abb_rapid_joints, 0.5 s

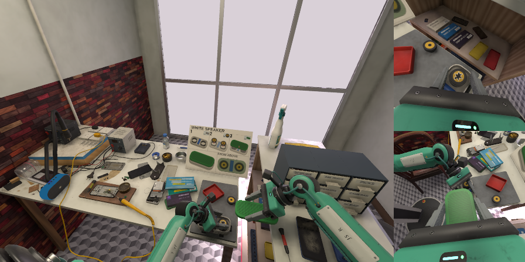R joints 50 18 -56 87 -96 77 -53, 575 57 238, -18 66 -73, 97 26 0, 71. L joints 3 1 1 98 -141 66 -51, 590 152 69, 53 -54 -65, -71 -70 0, 54. Torso joints 778. Base. Camera 135 41 812, 76 40 -52, 46 -89 0
T_ROB_R: MoveAbsJ [50.0,17.9,-55.8,86.8,-96.1,76.6,-53.0], vmax, fine, tool0;
T_ROB_R: g_MoveTo 71.0;
T_ROB_L: MoveAbsJ [2.6,1.5,0.9,97.7,-141.5,66.3,-50.8], vmax, fine, tool0;
T_ROB_L: g_MoveTo 53.5;
Set_torso [778.0];
Set_base [0.0,0.0,0.0];

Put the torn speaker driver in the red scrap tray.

T_ROB_R: g_MoveTo 61.5;
T_ROB_L: MoveAbsJ [2.4,1.5,0.6,95.3,-140.9,64.0,-52.3], vmax, fine, tool0;
Set_base [0.0,0.2,0.0];
